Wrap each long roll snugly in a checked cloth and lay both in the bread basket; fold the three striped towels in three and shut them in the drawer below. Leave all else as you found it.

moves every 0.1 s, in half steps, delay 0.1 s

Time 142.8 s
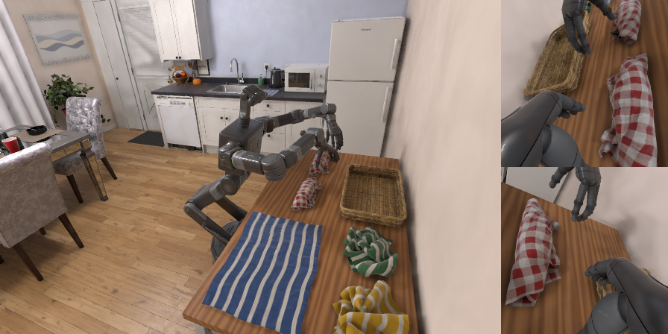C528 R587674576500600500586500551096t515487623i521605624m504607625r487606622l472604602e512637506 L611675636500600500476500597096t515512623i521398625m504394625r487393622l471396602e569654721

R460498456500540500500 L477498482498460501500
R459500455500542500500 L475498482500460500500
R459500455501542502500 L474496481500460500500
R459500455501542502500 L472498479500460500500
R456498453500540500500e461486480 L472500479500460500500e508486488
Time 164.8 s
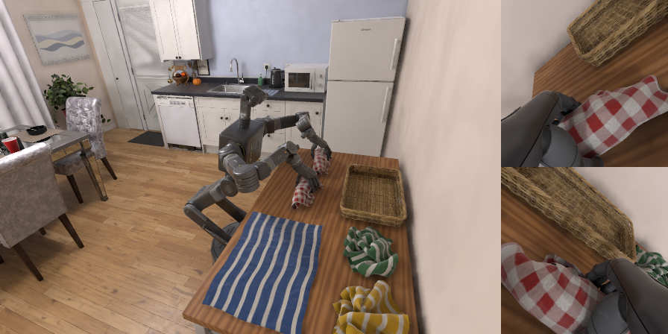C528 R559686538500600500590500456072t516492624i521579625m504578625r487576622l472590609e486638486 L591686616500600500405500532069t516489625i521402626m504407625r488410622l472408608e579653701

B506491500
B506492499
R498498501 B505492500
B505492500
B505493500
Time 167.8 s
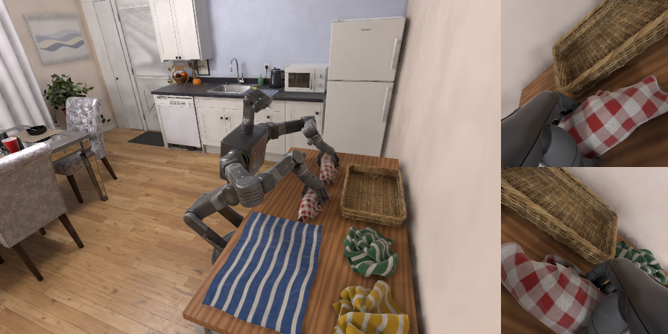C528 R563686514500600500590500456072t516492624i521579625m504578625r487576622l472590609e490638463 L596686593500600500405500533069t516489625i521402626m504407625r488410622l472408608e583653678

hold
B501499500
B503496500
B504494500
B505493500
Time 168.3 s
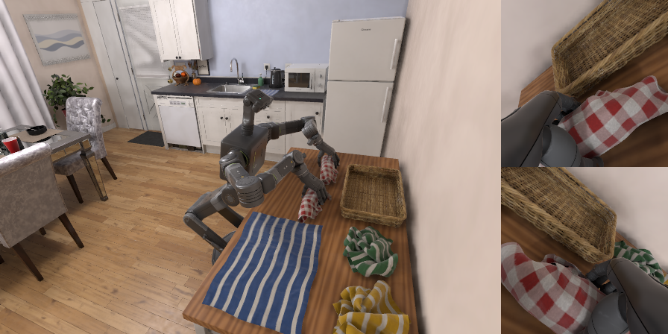C528 R563685513500600500590500456072t516492624i521579625m504578625r487576622l472590609e490638461 L596686591500600500405500533069t516489625i521402626m504407625r488410622l472408608e584653676

B505493500
B504493500
B503494500
B502496500
hold
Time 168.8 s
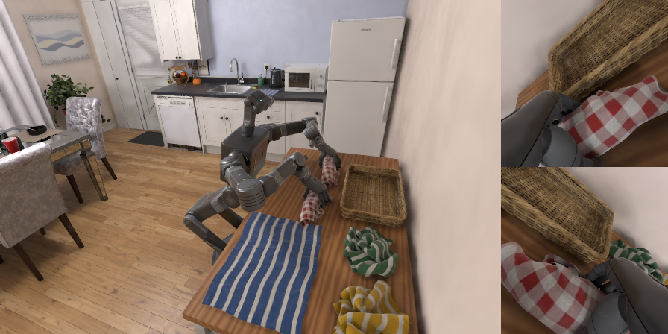C528 R564686508500600500590500456072t516492624i521579625m504578625r487576622l472590609e491638458 L597686587500600500406500533069t516489625i521402626m504407625r488410622l472408608e584653672

hold
R500494504 L500496504
R506480504 L501486508
R514462507500498500500 L505474511
R524442511 L507464517i500501500
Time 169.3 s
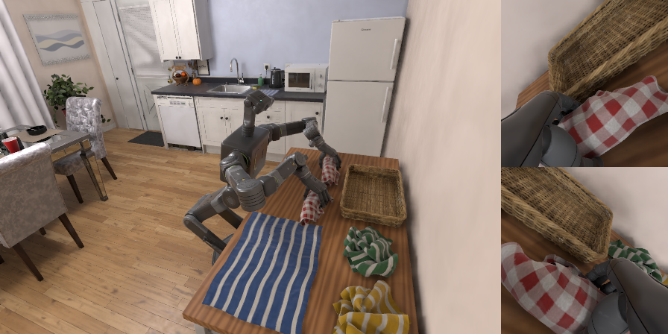C528 R565683509500600500590500456071t516492624i521579625m504578625r487576622l472590609e492636458 L597684588500600500406500533069t516489625i521402626m504407625r488410622l472408608e584652673

R530434515500496500500 L509458520500502500500
R538442517 L510460524
R541456519500496500500 L511466521
R544472522 L510474519
R550480525e547480528 L508478518
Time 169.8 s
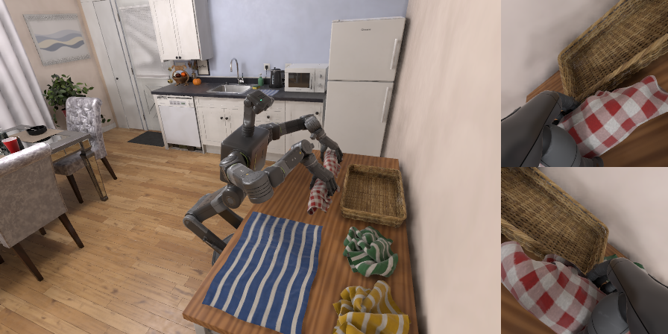C528 R574671513500600500591500459071t516492624i521579625m504578625r487576622l472590609e501631463 L600676592500600500406500534069t516489625i521403626m504407626r488410622l472408608e582649677

R554486529499498498500 L505482517
R558488534 L506484515
R561492537 L506486515500502500500
R566492537 L506486515
R567492539500498500500 L506488515
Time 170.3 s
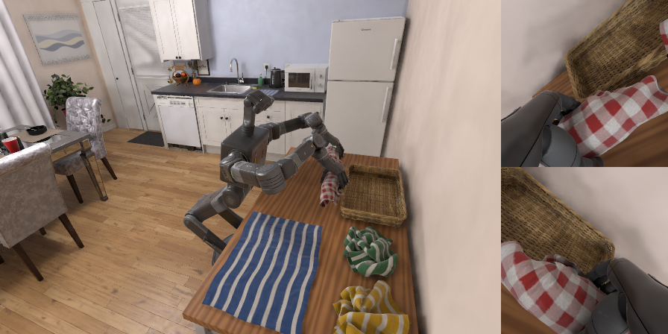C528 R589668520500600500591500460071t516492624i521579625m504578625r487576622l472590609e515628472 L602672596499600500406500534069t516489625i521403626m504407626r488410622l472408608e580648681

R566492537 L505488513
R566494537 L505488513
R565494535499498498500e548494551 L506488515
R564494532 L507490517499502498500
R559496527499498498500 L505490517
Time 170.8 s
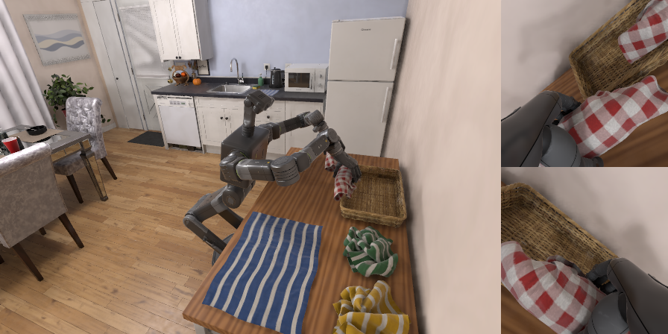C528 R606668530499600500592500461071t516492624i521579625m504578625r487576622l472590609e527627485 L604670600500600500406500535069t516489625i521403626m504407626r488410622l472408608e578648684

R556504524 L506488519500502500500
R552514519501498497500 L509490520500502500500
R548528515 L509492522500504500500
R541536511500498500500 L509492522
R531536506500498500500 L508492518500504500500
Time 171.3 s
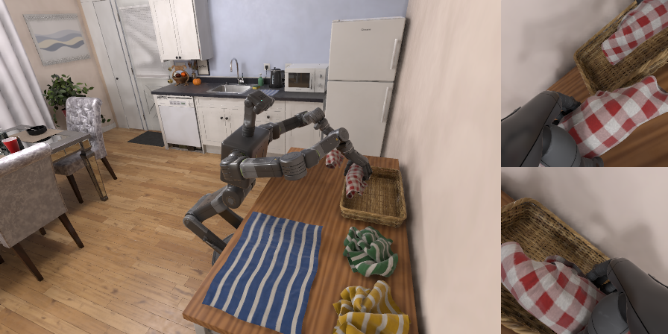C528 R620672535500600500593500462071t516492624i521579625m504578625r487576622l472590609e536631495 L607669605500600500407500537069t516489625i521403626m504407626r488410622l472408608e574649689

R521526504 L505494513
R512514502 L501496506
hold
R497498499
hold
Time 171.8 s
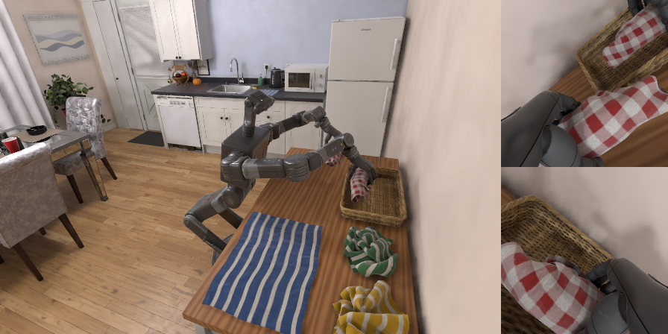C528 R624677536500600500593500463071t516492624i521579625m504578625r487576622l472590609e538634497 L608668608500600499408500538069t516489625i521403626m504407626r488410622l472408608e573649690

hold
hold
hold
R495496498 L497496497
hold
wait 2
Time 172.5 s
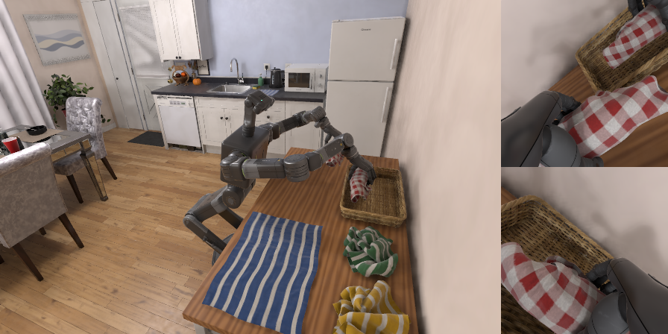C528 R624677536500600500593500463071t516492624i521579625m504578625r487576622l472590609e538634497 L608668608500600500408500538069t516489625i521403626m504407626r488410622l472408608e573649690

hold
R499504494
R502512488 L497496499
R502520484e498508494
R502524484e498508494
R501526487
R499530492
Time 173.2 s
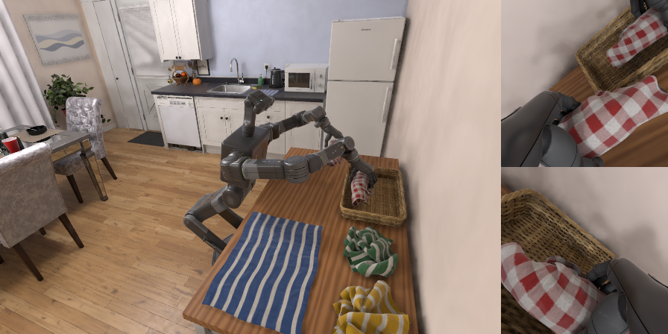C528 R625681533500600500593500463071t516492624i521579625m504578625r487576622l472590609e537636495 L608668608500600500408500538069t516489625i521403626m504407626r488410622l472408608e573648690

R498530494
R498530494
R496528495
R497526497
R497520499
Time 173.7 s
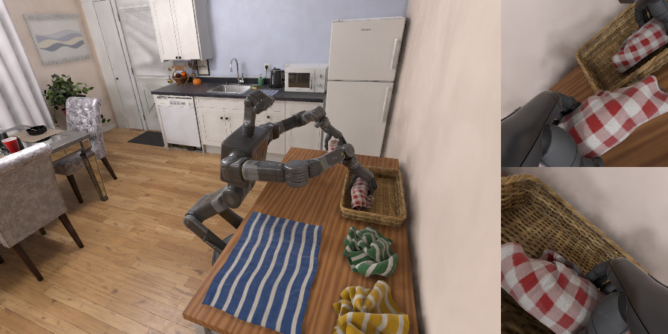C528 R625690532500600500593500463071t516492624i521579625m504578625r487576622l472590609e537640494 L608668608500600500408500538069t516489625i521403626m504407626r488410622l472408608e573648690

R497514499
hold
hold
hold
R497498499t499513502i500493500r500498499
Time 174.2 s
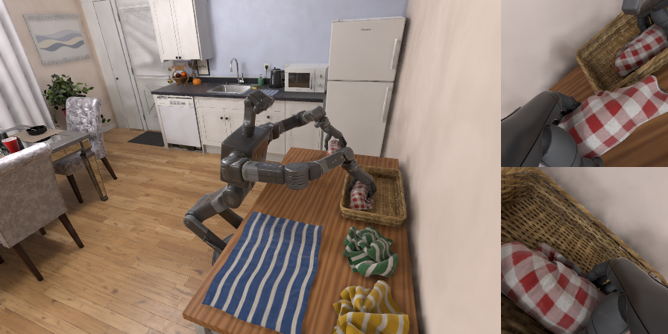C528 R625692532500600500593500463071t516492624i521579625m504578625r487576622l472590609e537641494 L608668608500600500408500538069t516489625i521403626m504407626r488410622l472408608e573648690

Rt499510502i500500501m500504500r500504500l500503499
Rt499504502i500512502m500515501r500516501l500507497
Rt499500500i500517500m500521500r500521499l500508496
Rt500497500i500517499m500518500r500519499l500508496
Ri500511498r500512499
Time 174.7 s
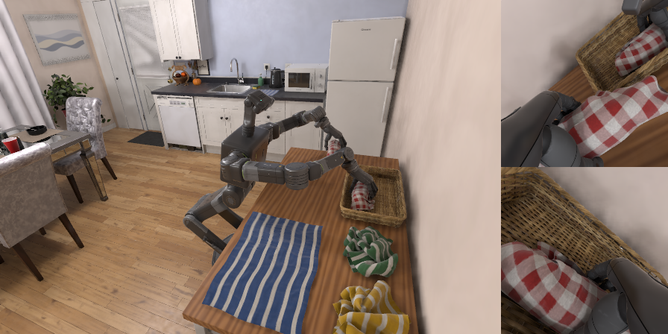C528 R625692532500600500593500463088t515494624i521596626m504598626r487596622l473596607e537641494 L608668608500600500408500538069t516489625i521403626m504407626r488410622l472408608e573648690

hold
hold
hold
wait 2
R497478499
R496458500
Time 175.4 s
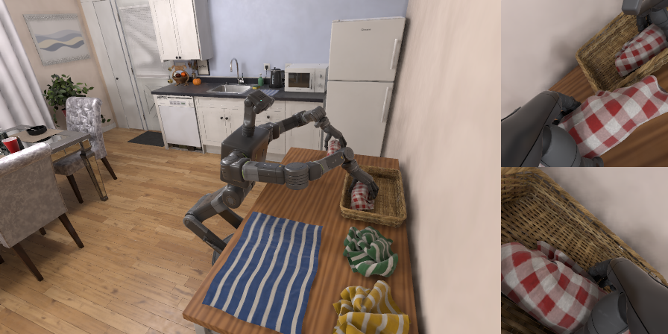C528 R625692532500600500593500463094t515492624i521601625m504601626r487602622l473598606e537641494 L608668608500600500408500538069t516489625i521403626m504407626r488410622l472408608e573648690

R494436501e498466505
R491428499e495462504
R490426496e492462501 L499496498
R485430489 L500496496
R474434474 L502494490
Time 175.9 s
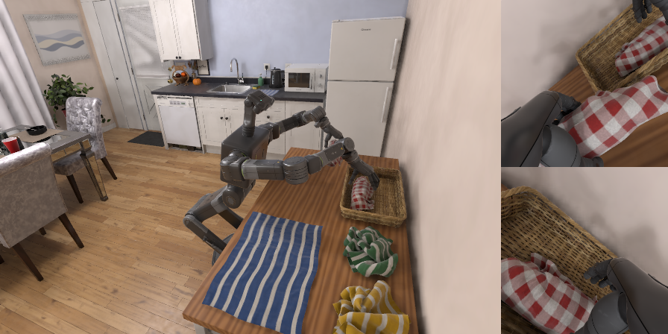C528 R624677532500600500593500463094t515492624i521601625m504601626r487602622l473598606e536632494 L608668608500600499408500538069t516489625i521403626m504407626r488410622l472408608e573649690

R465438458500502500500 L505494487e507492491
R456448449 L508494483
R455456445500502500500 L512492482
R455470445 L514494477
R455478445 L515494474
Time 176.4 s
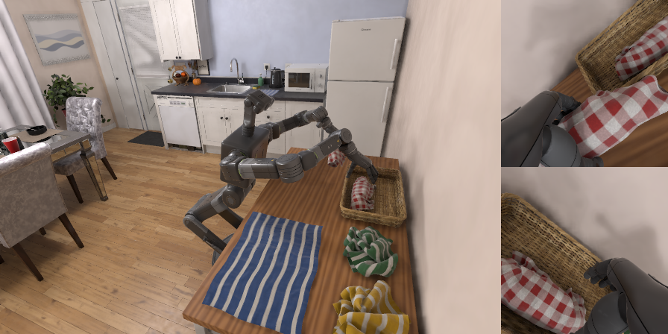C528 R615664521500600500592500462094t515492624i521601625m504601626r487602622l473598606e527628483 L611667604500600500408500538069t516489625i521403626m504407626r488410622l472408608e576647686

R454482443e452496453 L516494467
R451484441e451492456 L518494460
R448484440 L521492452
R447488438 L523494447
R446488434 L525492441
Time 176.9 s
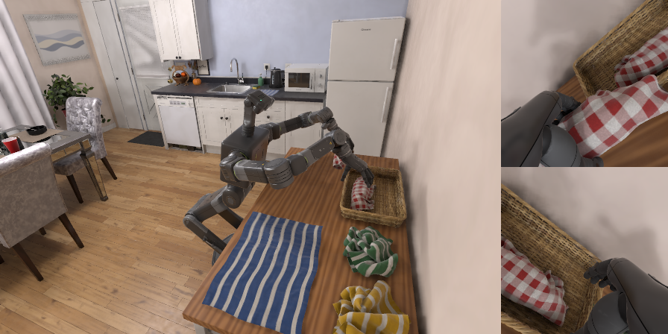C528 R603661507500600500592500462094t515492624i521601625m504601626r487602622l473598606e514627472 L616667595499600500408500538069t516489625i521403626m504407626r488410622l472408608e582647676

R446490434 L526494439
R446490434 L527494436
R447490436 L529494435
R447490438e437508470 L528494434
R448490440e441508473 L530494433
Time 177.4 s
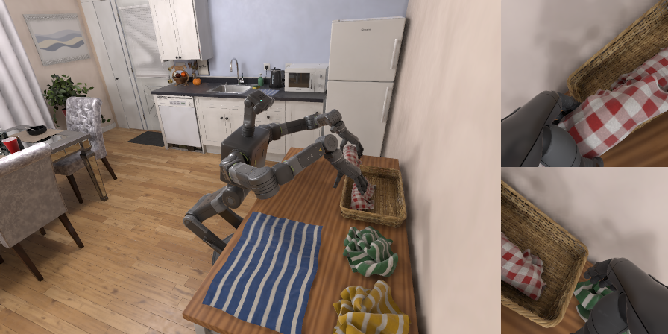C528 R591659490500600500592500462094t515492624i521601625m504601626r487602622l473598606e498630462 L624666579499600500408499538069t516489625i521403626m504407626r488410622l472408608e589646660

R452490442e442508477 L530494433
R454492443 L530496433499500498500
R458492448 L529496435e507488434
R461492454 L528498438e505488435
R462490457 L531498439e502490434
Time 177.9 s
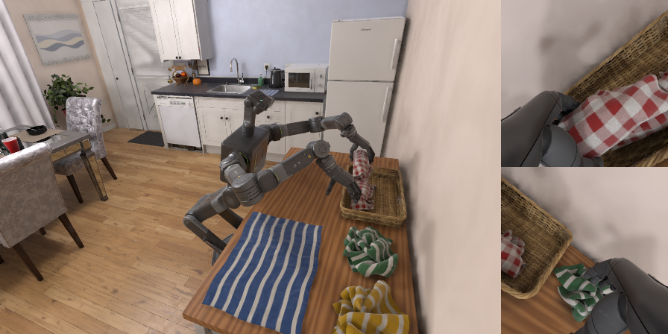C528 R580657476500600500592500462094t515492624i521601625m504601626r487602622l473598606e485632457 L632665562500600500408500538069t516489625i521403626m504407626r488410622l472408608e591643643

R465490458 L531504441e500496433
R467490460 L531506439499502498500
R468490461 L530512437
R470492465 L532516436
R473492468 L534518438
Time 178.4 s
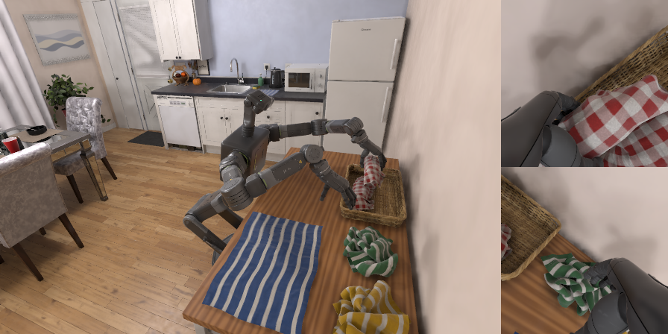C528 R571655465500600500592500462094t515492624i521601625m504601626r487602622l473598606e476635455 L639668546500600500408500539069t516489625i521403626m504407626r488410622l472408608e590642625

R475492472 L531518441
R478492474 L527516447499502498500
R481492482 L521512458
R486494488 L517508469
R491496495 L509502485
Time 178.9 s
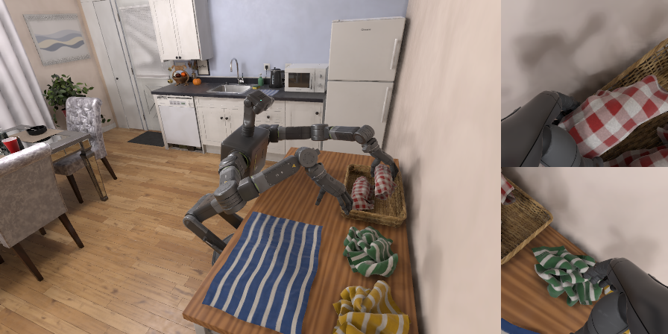C528 R566654458500600500592500462094t515492624i521601625m504601626r487602622l473598606e472636454 L647672532500600500408500540069t516489625i521403626m504407626r488410622l472408608e586642608

L503498497
hold
hold
hold
hold
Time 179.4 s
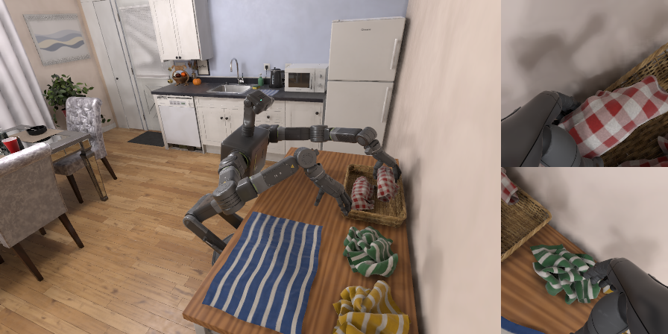C528 R566654457500600500592500462094t515492624i521601625m504601626r487602622l473598606e471636454 L648673530500600500408500540069t516489625i521403626m504407626r488410622l472408608e585642607

hold
R501496506 L498496505
hold
hold
hold
R499498503 L499498503
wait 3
L497506503
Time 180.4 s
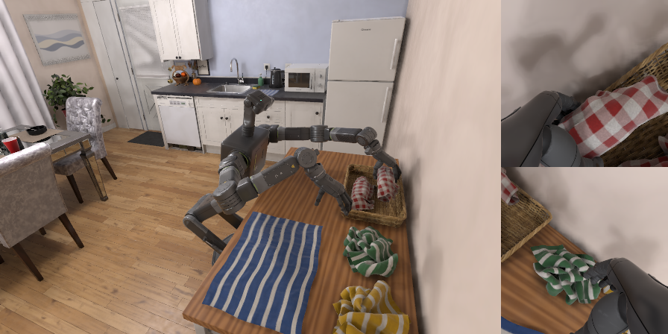C528 R566654458500600500592500462094t515492624i521601625m504601626r487602622l473598606e472636454 L648673531500600500408500540069t516489625i521403626m504407626r488410622l472408608e585642607

L496516502
L496528502
L496532500
L496536500
L496536500
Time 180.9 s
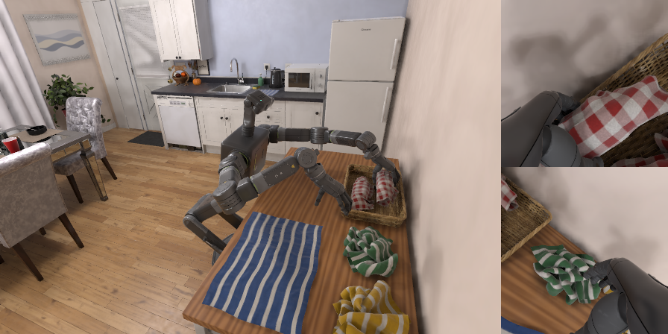C528 R566654458500600500592500462094t515492624i521601625m504601626r487602622l473598606e472636454 L647680530500600500408500540069t516489625i521403626m504407626r488410622l472408608e586646608

L496536502
L496536502e503514501
L498534501
L496530502
L496522502
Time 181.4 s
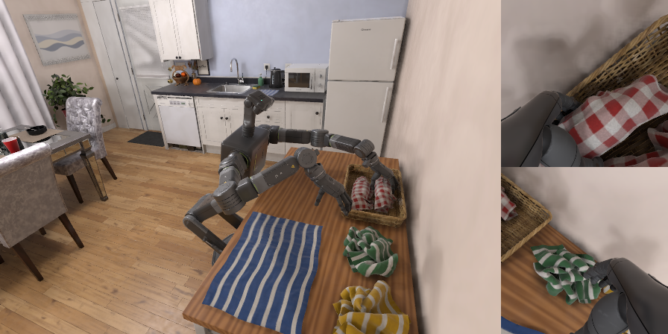C528 R566654458500600500592500462094t515492624i521601625m504601626r487602622l473598606e472636454 L647690530500600500408500540069t516489625i521403626m504407626r488410622l472408608e587651610

L497516503
L499508503
hold
L499502503501500502500
hold
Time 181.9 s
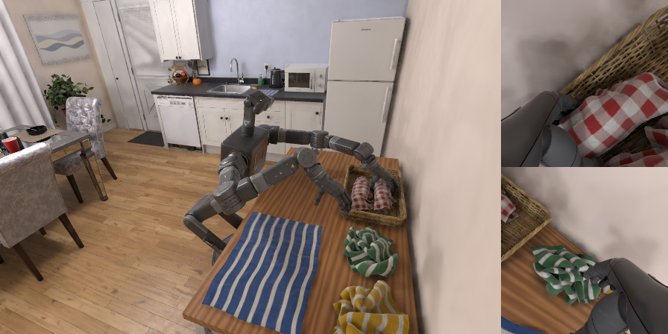C528 R566654458500600500592500462094t515492624i521601625m504601626r487602622l473598606e472636454 L647692530500600500408500540069t516489625i521403626m504407625r488410622l472408608e587652610

hold
hold
Lt499495500m500506500r500499500
Lt499503501i500499500m500501500r500496500l500497499
Lt499513500i500498499m500496500r500492500l500494498
Lt499516500m500494500r500492500l500493497
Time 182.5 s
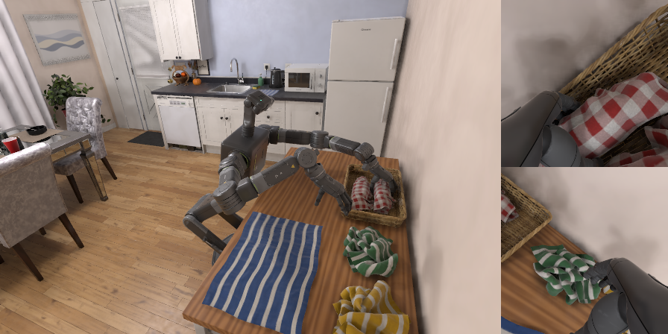C528 R566654458500600500592500462094t515492624i521601625m504601626r487602622l473598606e472636454 L647692530500600500408500540074t515493625i521402626m504407625r488406622l472405607e587652609

Lt500513499m500493500
Lt500506499m500497500
hold
hold
hold
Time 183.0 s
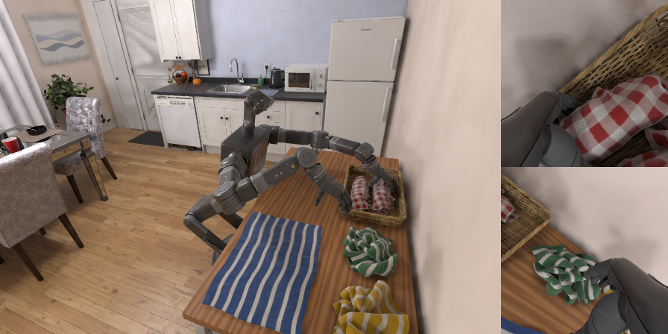C528 R566654458500600500592500462094t515492624i521601625m504601626r487602622l473598606e472636454 L647692530500600500408500540089t515505624i521401625m504401625r488401622l473403606e587652609

hold
L499480503
L499462503
L498444501
L499436503
L500432504
L496434506500502500500
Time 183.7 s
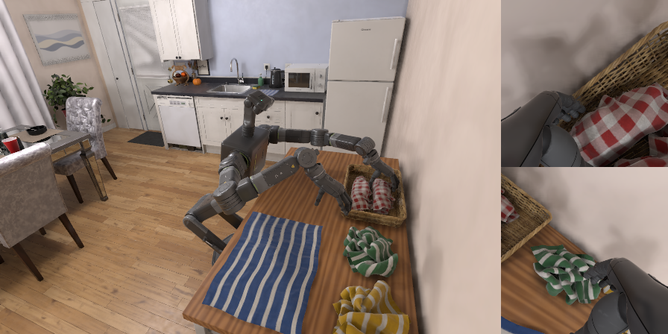C528 R566654458500600500592500462094t515492624i521601625m504601626r487602622l473598606e472636454 L647681530500600500408500540090t515506624i521401625m504401625r488401622l473403606e586646608

L486436513500506500500
L477436523500508500500
L468442533500510500500e513476545
L463452535500508500500
L461464536500506500500
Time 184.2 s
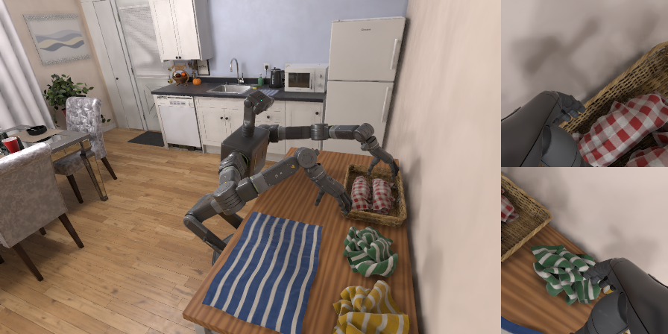C528 R566654458500600500592500462094t515492624i521601625m504601626r487602622l473598606e472636454 L642667534500600500411500545090t515506624i521401625m504401625r488401622l473403606e588640615

L460468534498506501500
L461472536
L459474537500504500500
L456476540500504500500
L453476542501504502500
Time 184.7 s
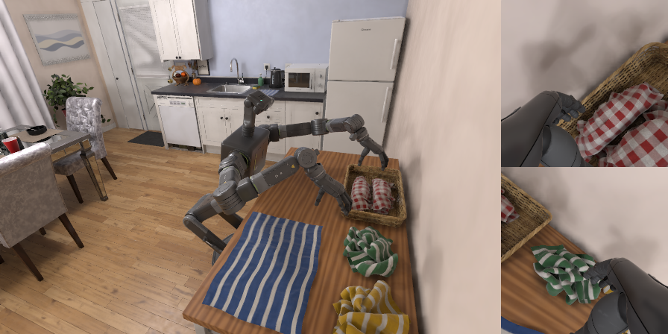C528 R566654458500600500592500462094t515492624i521601625m504601626r487602622l473598606e472636454 L633660542501600500413501549090t515506624i521401625m504401625r488401622l473403606e590639628

L450478545501504502500e504492544
L447482544501504502500e501492549
L446484547500504500500
L444486548500504500500
L446488547501504502500
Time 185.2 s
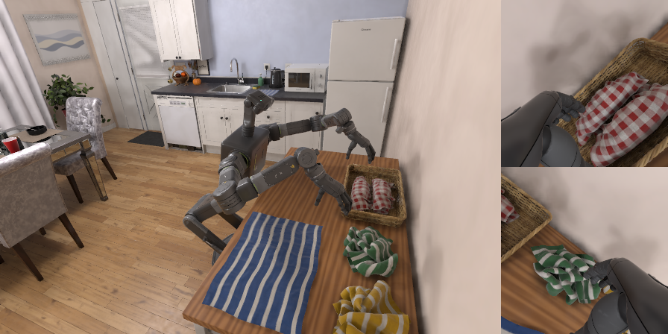C528 R566654458500600500592500462094t515492624i521601625m504601626r487602622l473598606e472636454 L620655553501600500414501552090t515506624i521401625m504401625r488401622l473403606e591638640

L449492544501504502500
L457496538
L467498529
L482498519
L492498508
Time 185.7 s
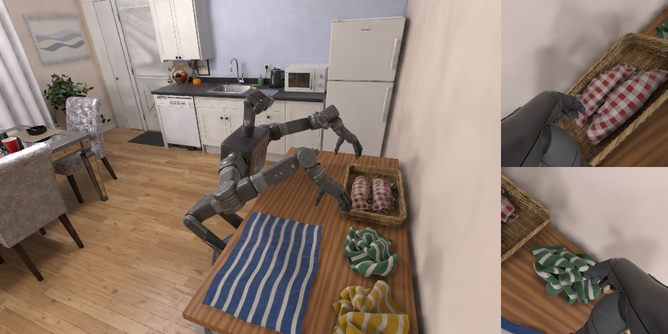C528 R566654458500600500592500462094t515492624i521601625m504601626r487602622l473598606e472636454 L609654561500600500416500554090t515506624i521401625m504401625r488401622l473403606e590639647

hold
hold
R502500530t500506500i500493500m500495500r500496500l499494503 L504498509t500494500i500506500m500505500r500504500l500506502
R505502559500498500500t500511500i500488500m500489500r500490500l499489504 L511500515500496500500t500489500i500512500m500511500r500510500l500511503
R508504590500494500500t500511500i500488500m500489500r500489500l500488503e517488504 L517504523500492500500t500488500i500512500m500512500r500511500l500512502
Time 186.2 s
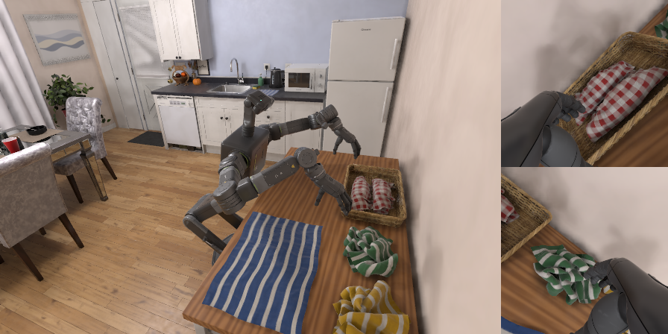C528 R566655461500600500592500462087t515496625i521597625m504598626r487600622l473594607e473636455 L610654562500600500415500553083t515502625i521405625m504404625r488403622l473408608e590639648

R510506605500494500500t500511500i500488500m500489500r500489500l500494501e527482506 L520506526500490500500t500489500i500512500m500512500r500511500l499503500
R512508615500494500500t500512500i500489500m500488500r500489500l500500499 L521506528500490500500t500497500i500501500m500503500
R510508615500494500500t500510500i500495500m500494500r500490500l499503498 L523504529500490500500t501489500i500506500m500503500r500507500l499501499
R510508615500494500500t500503500i500496500m500495500r500496500l499504498 L523504529500490500500t500499500i500502500m500502500r500501500l500502500
R510508615500494500500t500498500i500499500m500499500r500497500l499503498 L523504527500490500500t500496500i500505500m500505500r500504500l500503500
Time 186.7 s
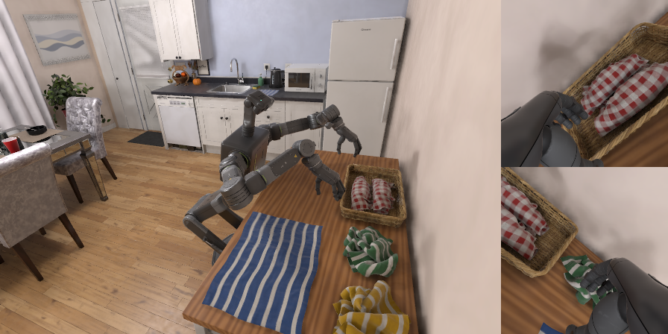C528 R569657487500600500594500467054t515513625i521581625m504582626r487582622l474582611e482632457 L615656568500600500411500546056t515488625i521417625m504416626r488417622l472416609e590640652

R513508616500494500500t500505500i500495500m500497500l499500498e564472523 L521506528500490500500t500492499i500505499
R512508615500494500500t500501500i500499500l499505498e569470529 L521506528500492500500t501476496i500512499m500506499
R509508613500494500500t500505500i500497500l499501498e571472533 L521504528499492498500t500498500i500501500m500501500
R509510613502494499500t500500499i500502500l499500499e573474538 L521504528499490498500t500507501i500497501
R511508613502494499500l500497500 L520504526500490500500
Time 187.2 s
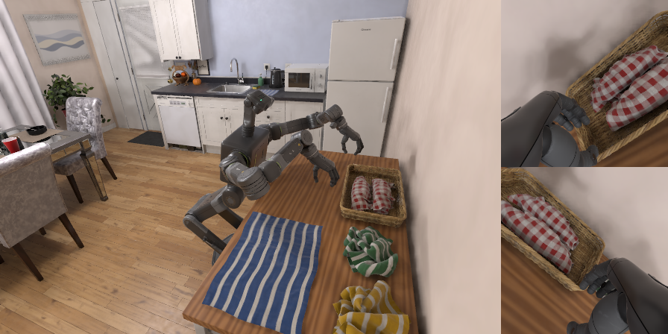C528 R572660515500600499596500471048t515515625i521577625m504579626r487580622l472584609e499625464 L621658575500600500408500539038t516476623i521425625m504421625r488420622l472418609e589642657

R512508615502494499500t500499500i500502500 L522504526500490500500
R509510613500494500500 L522506526500490500500
R509510613500494500500e576476566 L522504526500490500500
R509508613500494500500e573474575 L520504526500490500500
R510508611500494500500e570482577 L520504526500490500500
